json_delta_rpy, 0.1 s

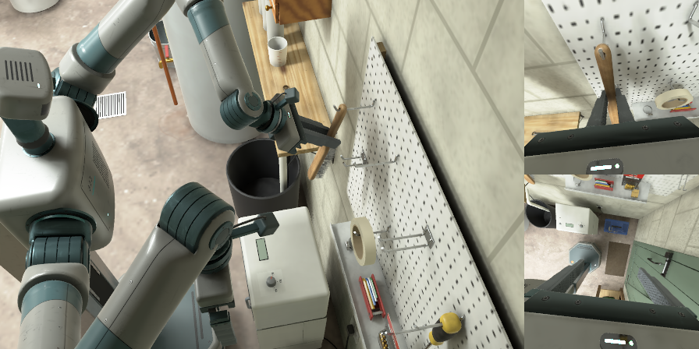R 399 -422 531, 0 0 -100, 0 -100 0, 128. L 688 -31 383, 78 4 -63, 4 -100 -1, 19. Camera 453 -726 1308, 5 56 -83, 98 -17 -5

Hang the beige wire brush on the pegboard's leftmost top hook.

{"right": {"position": {"x": -0.1, "y": 0.0, "z": 0.0}}, "left": {"position": {"x": 2.9, "y": 0.1, "z": -0.3}, "rotation": {"roll": 0.0, "pitch": -0.9, "yaw": 0.2}, "grip": 0.01}}
